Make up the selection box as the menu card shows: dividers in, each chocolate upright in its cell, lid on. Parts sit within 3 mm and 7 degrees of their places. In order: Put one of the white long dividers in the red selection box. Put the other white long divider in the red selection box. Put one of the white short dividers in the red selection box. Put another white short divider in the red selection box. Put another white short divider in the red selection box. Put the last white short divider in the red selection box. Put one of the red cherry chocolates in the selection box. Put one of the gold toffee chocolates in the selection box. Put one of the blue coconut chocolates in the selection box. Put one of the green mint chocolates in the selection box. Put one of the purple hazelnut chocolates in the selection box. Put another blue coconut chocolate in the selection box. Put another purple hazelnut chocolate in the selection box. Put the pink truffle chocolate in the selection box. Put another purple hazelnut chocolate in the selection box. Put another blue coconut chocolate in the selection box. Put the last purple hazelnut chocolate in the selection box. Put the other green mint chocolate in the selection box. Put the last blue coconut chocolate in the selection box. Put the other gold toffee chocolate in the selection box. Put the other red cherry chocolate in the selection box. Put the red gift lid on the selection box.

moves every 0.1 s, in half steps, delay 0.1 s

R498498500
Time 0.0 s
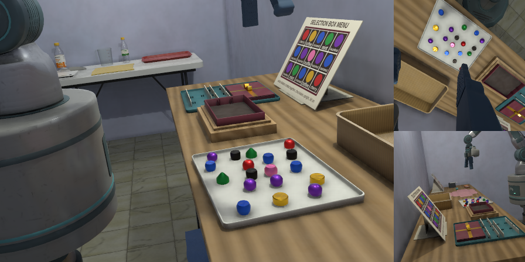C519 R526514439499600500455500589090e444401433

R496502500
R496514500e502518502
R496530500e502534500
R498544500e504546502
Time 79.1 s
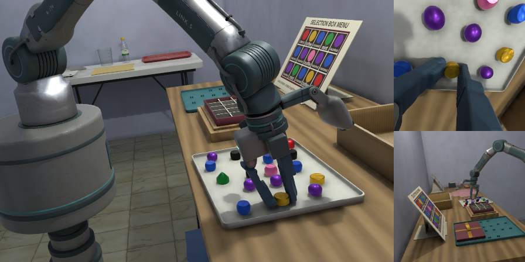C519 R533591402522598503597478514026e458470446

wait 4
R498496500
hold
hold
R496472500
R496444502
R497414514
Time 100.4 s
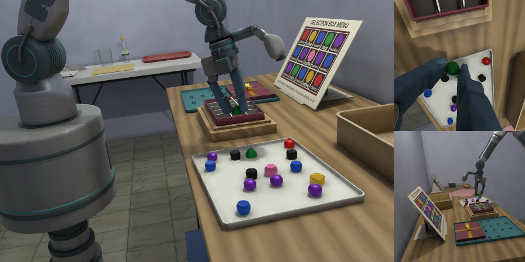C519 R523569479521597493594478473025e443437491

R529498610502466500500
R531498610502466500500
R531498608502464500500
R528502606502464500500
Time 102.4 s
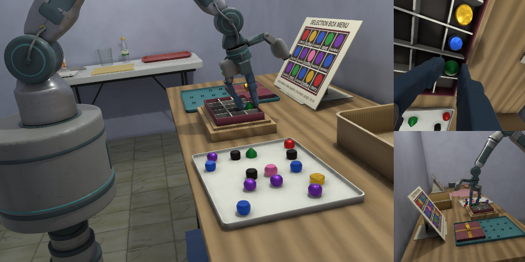C519 R534578516522597503597478514033e455446506

hold
R498496500500500498493
hold
hold
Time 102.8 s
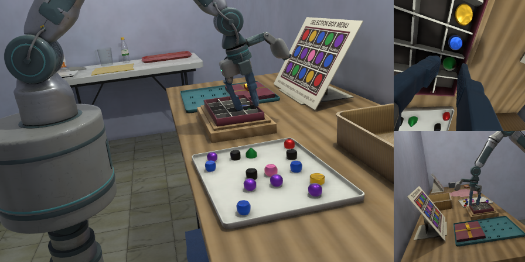C519 R534578516522597503596477514035e455446506

hold
hold
hold
hold
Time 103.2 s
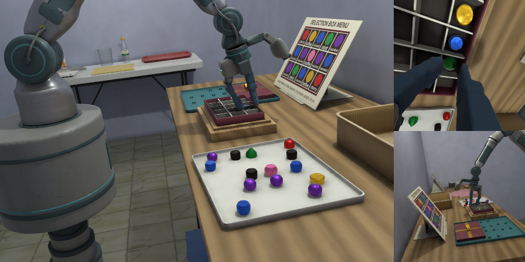C519 R534578516522597503596477514029e454445506

hold
hold
R496474500
R495454492
R492450459
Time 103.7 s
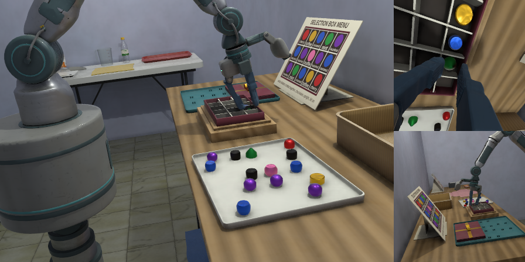C519 R534576516523597503596477514029e454445506

R488464423500500500503
R486480399
R485490393
R483496391
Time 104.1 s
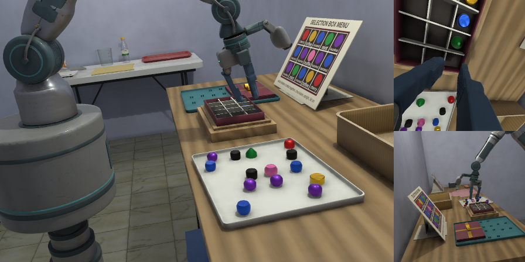C519 R532569502523597503596477514030e448440499

R483498389
R483498389
R483498391
R483496391
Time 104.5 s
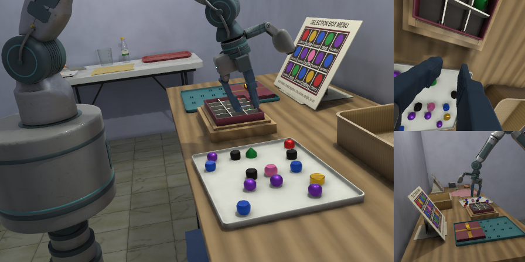C519 R529569479523597504596477514031e447440488

R483496391
R483498389
R483498391
R483498391
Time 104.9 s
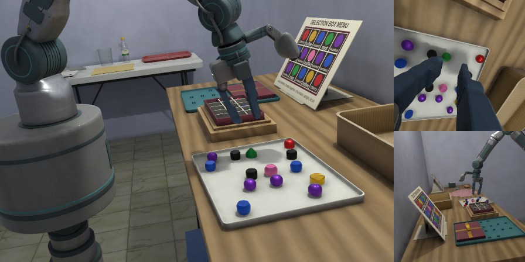C519 R526569456523597504596477514031e446441477

R483496391
R483502391
R483510393
R485534409
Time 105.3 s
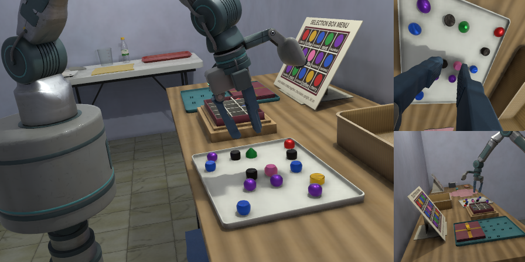C519 R523569434523597504596477514031e445444466

R489558429
R494564458
R496550482
R496524498
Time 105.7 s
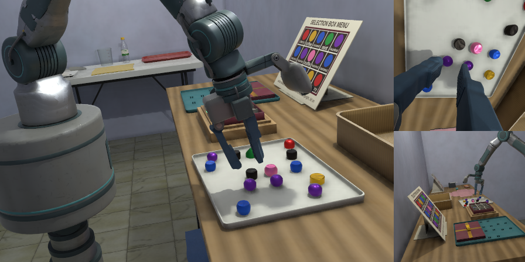C519 R521580418522597504596477514031e448452456

hold
hold
hold
R498518500
